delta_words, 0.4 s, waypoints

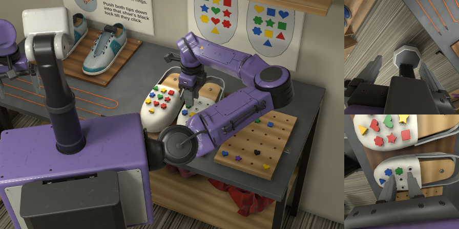R 17 1153 1251, 0 100 0, 43 0 90, 29. L -499 1017 1160, 0 100 0, 99 0 15, 94. Base. Camera 1263, -3 70 71, 100 4 0

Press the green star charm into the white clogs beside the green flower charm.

R right 170 down 17 near 6 tipaway 0 L right 0 B500500500
